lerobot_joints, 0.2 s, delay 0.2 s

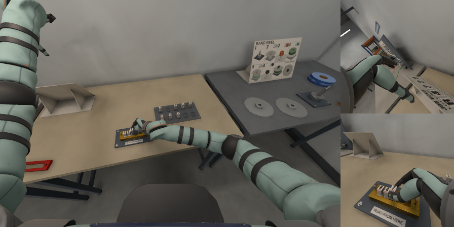R joints 52 11 -67 90 32 -54 110, 416 198 918, -13 68 -72, 98 21 2, 6, tips 13 27 104, 13 52 105, 5 38 53. L joints 77 50 -13 46 31 -116 105, 614 580 1231, 19 29 -94, -6 -95 -31, 81, tips 13 10 103, 18 -89 104, 3 -89 105. Torso joints 304. Base. Head 0 47. Camera 108 2 1428, 64 0 -77, 0 -100 0
{"right_j1.pos": 52.4, "right_j2.pos": 10.7, "right_j3.pos": -66.6, "right_j4.pos": 90.4, "right_j5.pos": 31.6, "right_j6.pos": -54.0, "right_j7.pos": 109.6, "right_grip.pos": 7, "right_thumb_x.pos": 13.0, "right_thumb_y.pos": 26.7, "right_thumb_z.pos": 104.2, "right_index_x.pos": 12.9, "right_index_y.pos": 52.3, "right_index_z.pos": 105.0, "right_middle_x.pos": 5.3, "right_middle_y.pos": 37.8, "right_middle_z.pos": 52.7, "left_j1.pos": 76.9, "left_j2.pos": 49.9, "left_j3.pos": -13.0, "left_j4.pos": 46.0, "left_j5.pos": 30.9, "left_j6.pos": -116.1, "left_j7.pos": 104.7, "left_grip.pos": 100, "left_thumb_x.pos": 12.7, "left_thumb_y.pos": 10.3, "left_thumb_z.pos": 103.3, "left_index_x.pos": 17.8, "left_index_y.pos": -89.0, "left_index_z.pos": 104.3, "left_middle_x.pos": 3.4, "left_middle_y.pos": -89.5, "left_middle_z.pos": 105.3, "t1.pos": 303.7, "forward.pos": 0.0, "left.pos": 0.0, "turn_left.pos": 0.0, "pan.pos": 0.1, "tilt.pos": 46.5}

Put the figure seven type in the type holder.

{"right_j1.pos": 51.4, "right_j2.pos": 10.3, "right_j3.pos": -67.0, "right_j4.pos": 89.0, "right_j5.pos": 30.2, "right_j6.pos": -52.3, "right_j7.pos": 109.0, "right_grip.pos": 0, "right_thumb_x.pos": 13.8, "right_thumb_y.pos": 36.4, "right_thumb_z.pos": 100.9, "right_index_x.pos": 14.7, "right_index_y.pos": 42.3, "right_index_z.pos": 101.6, "right_middle_x.pos": 5.3, "right_middle_y.pos": 37.8, "right_middle_z.pos": 52.6, "left_j1.pos": 76.9, "left_j2.pos": 49.9, "left_j3.pos": -13.0, "left_j4.pos": 46.0, "left_j5.pos": 30.9, "left_j6.pos": -116.0, "left_j7.pos": 104.7, "left_grip.pos": 100, "left_thumb_x.pos": 12.7, "left_thumb_y.pos": 10.2, "left_thumb_z.pos": 103.3, "left_index_x.pos": 17.8, "left_index_y.pos": -89.0, "left_index_z.pos": 104.3, "left_middle_x.pos": 3.4, "left_middle_y.pos": -89.4, "left_middle_z.pos": 105.3, "t1.pos": 303.7, "forward.pos": 0.0, "left.pos": 0.0, "turn_left.pos": 0.0, "pan.pos": 0.2, "tilt.pos": 46.5}
